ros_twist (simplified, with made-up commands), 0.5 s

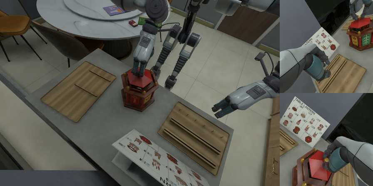R 608 20 252, 3 -2 -100, 99 14 3, 12, tips 21 41 153, 33 74 154, 8 74 154. L 567 405 253, 0 -1 -100, -91 42 0, 22, tips 21 -36 153, 33 -79 154, 9 -79 155. Base. Camera 970 216 704, -48 -24 -85, -57 81 9

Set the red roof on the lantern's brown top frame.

right_twist: {linear: {x: -0.004, y: 0.003, z: -0.007}, angular: {x: 0.00, y: 0.00, z: 0.00}}
right_gripper: {position: 0.000}
right_thumb: {thumb_x: 0.000, thumb_y: 0.000, thumb_z: 0.000}
right_index: {index_x: 0.000, index_y: 0.000, index_z: 0.000}
right_middle: {middle_x: 0.000, middle_y: 0.000, middle_z: 0.000}
left_twist: {linear: {x: 0.000, y: 0.000, z: 0.000}, angular: {x: 0.00, y: 0.00, z: 0.00}}
left_gripper: {position: 0.023}
left_thumb: {thumb_x: 0.000, thumb_y: 0.000, thumb_z: 0.000}
left_index: {index_x: 0.000, index_y: 0.000, index_z: 0.000}
left_middle: {middle_x: 0.000, middle_y: 0.000, middle_z: 0.000}
cmd_vel: {linear: {x: 0.000, y: 0.000}, angular: {z: 0.000}}
